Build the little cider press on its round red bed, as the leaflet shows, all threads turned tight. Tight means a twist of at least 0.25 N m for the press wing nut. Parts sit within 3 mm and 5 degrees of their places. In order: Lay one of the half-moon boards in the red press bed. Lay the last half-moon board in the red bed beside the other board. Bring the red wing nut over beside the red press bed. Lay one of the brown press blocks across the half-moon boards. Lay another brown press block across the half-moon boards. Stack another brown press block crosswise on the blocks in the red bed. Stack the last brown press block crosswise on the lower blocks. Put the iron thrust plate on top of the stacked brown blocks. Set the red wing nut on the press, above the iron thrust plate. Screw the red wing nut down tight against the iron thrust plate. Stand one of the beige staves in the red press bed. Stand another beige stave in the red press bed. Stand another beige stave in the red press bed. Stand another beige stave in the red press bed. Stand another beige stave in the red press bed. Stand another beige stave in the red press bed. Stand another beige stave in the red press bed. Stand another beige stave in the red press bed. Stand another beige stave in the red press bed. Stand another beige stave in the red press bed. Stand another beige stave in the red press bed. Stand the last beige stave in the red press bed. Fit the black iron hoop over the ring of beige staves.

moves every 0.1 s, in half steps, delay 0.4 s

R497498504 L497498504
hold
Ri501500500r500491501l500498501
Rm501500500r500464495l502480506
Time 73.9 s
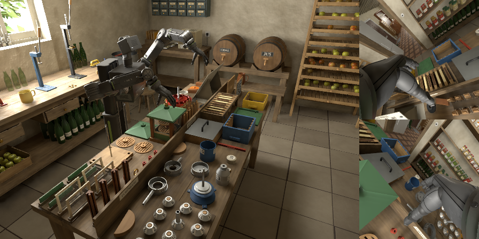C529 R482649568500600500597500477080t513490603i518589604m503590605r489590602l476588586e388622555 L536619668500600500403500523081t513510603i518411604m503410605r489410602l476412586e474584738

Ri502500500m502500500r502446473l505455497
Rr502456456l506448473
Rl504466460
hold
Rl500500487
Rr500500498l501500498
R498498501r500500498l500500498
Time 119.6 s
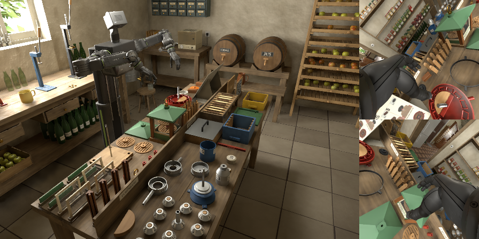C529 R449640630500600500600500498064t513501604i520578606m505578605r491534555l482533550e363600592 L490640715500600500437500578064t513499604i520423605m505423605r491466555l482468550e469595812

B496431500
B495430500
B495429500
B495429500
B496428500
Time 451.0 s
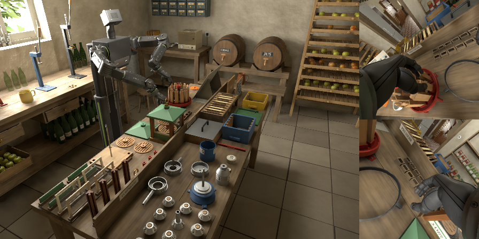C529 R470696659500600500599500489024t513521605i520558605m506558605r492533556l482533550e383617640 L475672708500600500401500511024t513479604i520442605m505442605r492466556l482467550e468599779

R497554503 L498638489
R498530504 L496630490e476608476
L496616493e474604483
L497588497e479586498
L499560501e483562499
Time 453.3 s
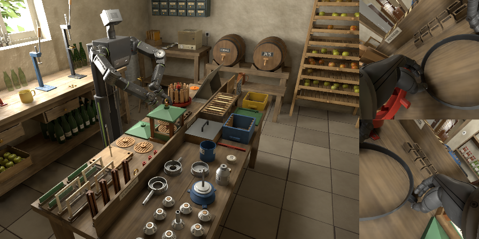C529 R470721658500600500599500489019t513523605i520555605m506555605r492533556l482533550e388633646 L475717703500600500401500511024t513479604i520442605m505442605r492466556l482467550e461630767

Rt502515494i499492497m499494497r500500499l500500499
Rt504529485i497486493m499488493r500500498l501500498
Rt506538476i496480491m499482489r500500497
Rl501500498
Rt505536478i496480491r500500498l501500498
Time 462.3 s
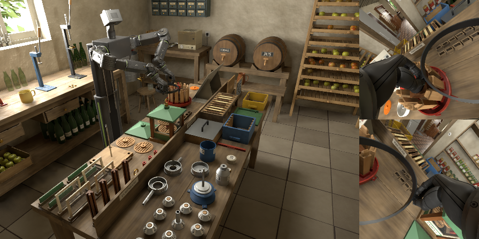C529 R472672674501600500596499474005t511531604i518548605m504549605r491536547l482535543e388605642 L483672723500600500402500522006t511468604i517450605m506450604r491464547l482465543e470590794

R534498604500518500500e574510582 L565498587500520497500e479536605
R533502599501516499500e569516583 L562502584499518499500
R532508592501516499500e561518580 L557508578500518500500
R526518576501512499500e549522572 L546518563500514500500
R518528559500510500500e538522560 L533528548500512500500
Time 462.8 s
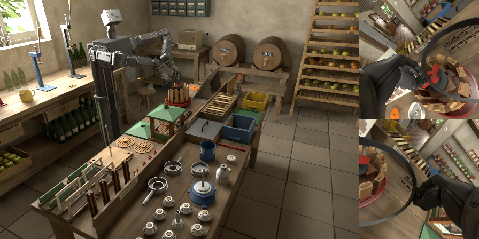C529 R480671693500600499592500462005t511531604i518548605m504549605r491536547l482535543e403605654 L497671741500600500406500533006t513469604i522450605m507450604r491464547l482465543e469595818

R509530537 L520528531
R504526523 L509524516
R501516510 L503516506
R498508504 L499508501
hold
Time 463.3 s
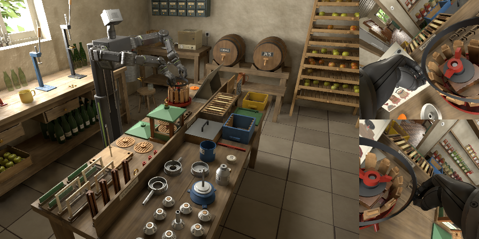C529 R486673710500600500588500453005t511531604i518548605m504549605r491536547l482535543e414608668 L508673755500600500410500543006t513469604i522450605m507450604r491464547l482465543e465599832

Rt508536478i497478488m500482489
hold
hold
R497500500m499483490 L496500496
R497502500500500497500 L495502494499500499500e503512497
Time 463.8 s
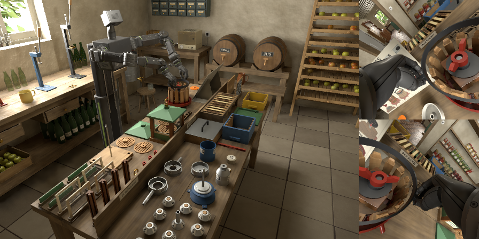C529 R487677713500600499587500451005t511531604i518548605m504549605r491536547l482535543e416611671 L510677758500600500410500544006t513469604i522450605m507450604r491464547l482465543e465602834

R497506500 L495504494499500496500e501522501
R497508500499498496500 L493508495
R497512500 L493512495
R497514500497498497500 L493514495499500499500
R497516500 L495514494
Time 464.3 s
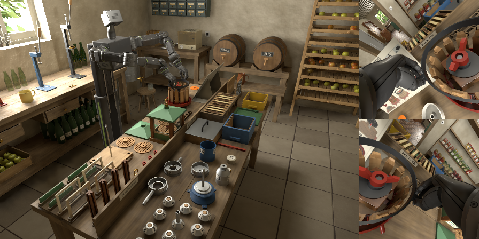C529 R487677713501600499587499451005t512530604i520548605m505549605r491536547l482535543e416611671 L510677758500600499410501544006t513469604i521451605m507450604r491464547l482465543e465602834

R497516500 L495516494
R497516500 L493518495
R497518500 L494518497
R497520500 L494518497
R497520500 L496518496t506464478
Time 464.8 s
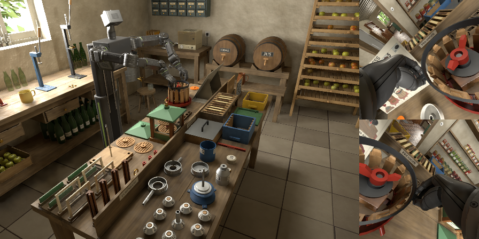C529 R487680713502600498587497451005t512530604i520548605m505549605r491536547l482535543e416612671 L510680758502600499410502544006t513469604i521451605m507450604r491464547l482465543e465606834

R497516500 L496516496
R497512500 L496512496
hold
hold
hold
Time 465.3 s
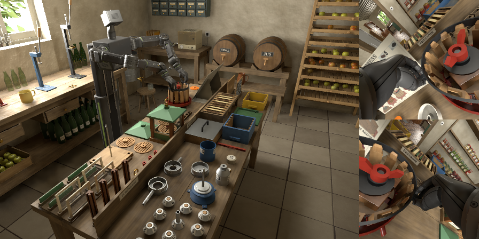C529 R487684713502600498587497451005t512530604i520548605m505549605r491536547l482535543e416615672 L510684758502600499410502544006t513469604i521450605m507450604r491464547l482465543e465608834

hold
Rt505529485i496483491m499487493 Lt504472485i496514494m498513493
Rt502511497i499494498m500495498 Lt501490496i499505498m499505498
Rt500499500i499501500m500501500 Lt500501500i500499500m500499500
Ri498502500 L495502494
Rt499499499i499502500m500502500 Lt500501500i501498500m500498500
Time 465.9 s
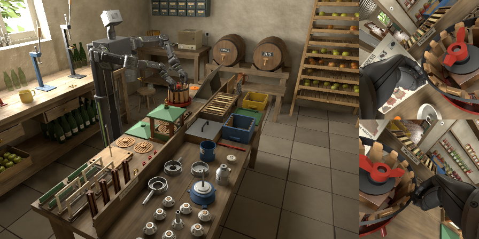C529 R487685713503600498587497451005t512530604i520548605m505549605r491536547l482535543e416616672 L510685758502600499410503544006t513469604i521450605m507450604r491464547l482465543e465608833

Rt500499500i500502500m500502500 Lt500502500i501497500m500498500
R496494498t500494500i500506500m500506500r500499501l500500501 L494494497t500507500i501493500m500494500r500501501l500500501
R494484497t501492500i500510500m500508500r500500503l501498502 L497484500t500509500i500490501m500493501r500502503
R489466494t501494500i500510500m500505500r500499504l500499503 L497466506t500506500i500490501m499496501r500501505l500502504
R481450491i500508500r500497504l501498504e493464480 L492450515i499492500l500501503
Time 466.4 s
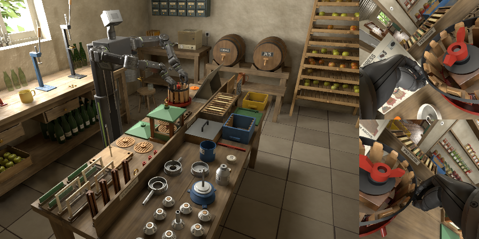C529 R487685713503600498587497451010t512527605i520550605m505551605r491536547l482535543e416616672 L510685758502600499410503544010t513471604i521449605m507448604r491464547l482465543e465608833

R458440489501500501500i500502500r500498504l500499505 L480440534i498499500r500500502l501501505e477476543
R432436491i500498500r500499504e478438461 L463436555i499504500r500499503e463476560
R405434494t500501500e470416457 L448434577501500501500l501501503
R384438497503500503500i500497500e465394464 L434438592r500500502l500500501
R376442496r500500501e463372480 L427440598503500503500r500500501l500500501
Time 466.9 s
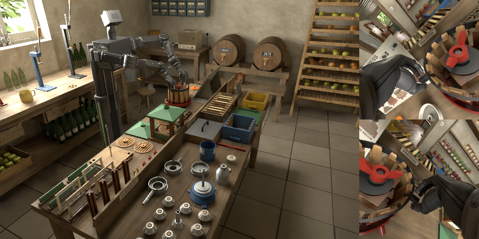C529 R486681712503600498588497452026t513520604i520560605m505558605r491535551l482533546e415613671 L510681759502600499410502544026t513479604i521438605m506442605r491466551l481467546e464607835

R376448496e461366495 L427446595
R394458496501500504500l501500501e464384505 L439456579r500500501
R420468494e470418506 L453468558
R449480495 L470480535r500501501
R473490494
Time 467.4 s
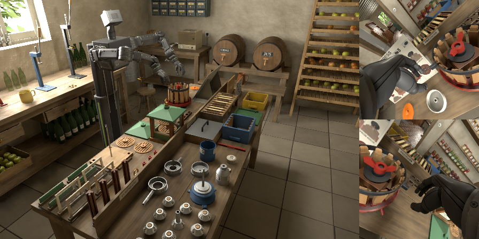C529 R470669712503600499588497452024t513521604i520558605m505558605r491534555l482532549e410596664 L501669773502600499410502544025t513479604i520442605m506442605r491465554l482467549e453604852

R488496495500502503500
hold
hold
hold
hold
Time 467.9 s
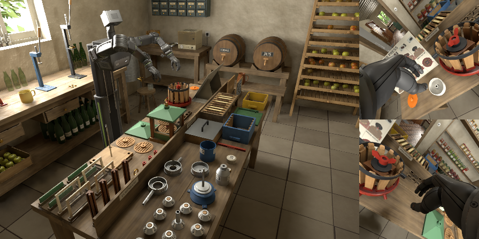C529 R455663711501600500588499452024t513521604i520557605m505558605r491534555l482532550e404581664 L493663784501600500410501544025t513479604i520442605m506442605r491466555l482467550e441608863

hold
R497500497 L497498497
R497500494 L496498496
hold
R496500496
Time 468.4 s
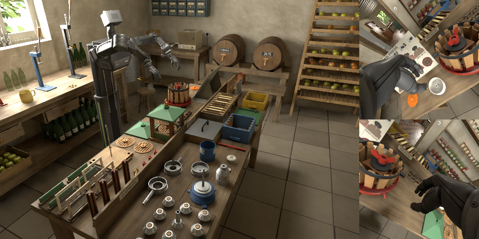C529 R455663711500600500587500451024t513521604i520557605m505558605r491534555l482532550e404580664 L492663784501600500410501544025t513479604i520442605m506442605r491466555l482467550e440609863

hold
hold
hold
hold
hold
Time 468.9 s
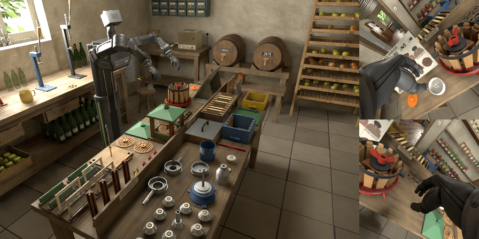C529 R455663710500600500587500451024t513521604i520557605m505558605r491534555l482532550e404581663 L492663784501600500410501544025t513479604i520442605m506442605r491466555l482467550e441608863

hold
hold
hold
hold
hold
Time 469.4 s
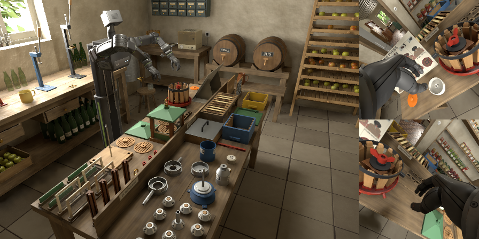C529 R455663710500600500587500451024t513521604i520557605m505558605r491534555l482532550e404581663 L492663784501600500410501544025t513479604i520442605m506442605r491466555l482467550e441608863

hold
hold
hold
hold
hold
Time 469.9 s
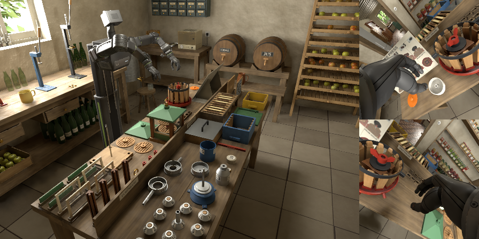C529 R455663710500600500587500451024t513521604i520557605m505558605r491534555l482532550e404581663 L492663784501600500410501544025t513479604i520442605m506442605r491466555l482467550e441608863

done
